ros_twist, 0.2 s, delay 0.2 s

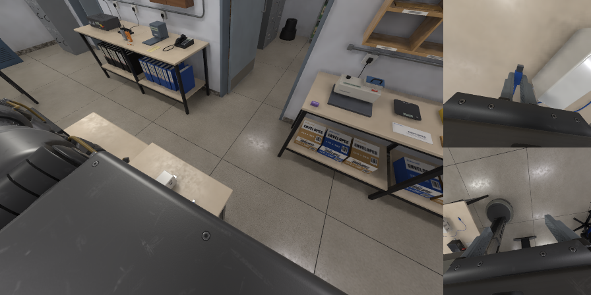R 357 -445 676, 0 0 -100, 0 -100 0, 110. L 146 565 80, -1 0 -100, 32 -95 0, 14. Base. Head 29 54. Camera 114 35 827, 51 28 -81, 48 -88 0

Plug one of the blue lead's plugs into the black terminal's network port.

right_twist: {linear: {x: 0.000, y: 0.000, z: 0.000}, angular: {x: 0.00, y: 0.00, z: 0.00}}
right_gripper: {position: 0.110}
left_twist: {linear: {x: -0.208, y: -0.063, z: 0.042}, angular: {x: -0.03, y: 0.09, z: 0.99}}
left_gripper: {position: 0.007}
cmd_vel: {linear: {x: 0.000, y: 0.000}, angular: {z: 0.00}}
head: {pan: 0.00, tilt: 0.00}
